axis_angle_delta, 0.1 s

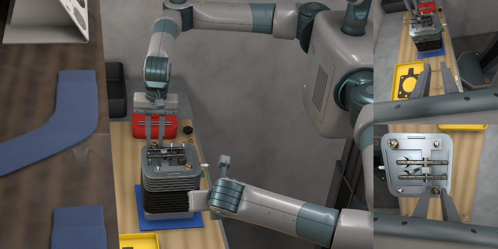R 586 -56 234, -1 1 -100, 99 -14 -1, 25. L 502 323 326, 0 -71 -71, -100 0 0, 24. Base. Camera 796 1455 1394, -16 -80 -58, -99 15 6

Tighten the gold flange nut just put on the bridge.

right position: 0.0 0.0 0.0; rotation: 0.00 0.00 1.00 38.5
left position: 0.0 0.0 0.0
base: 0.0 0.0 0.0
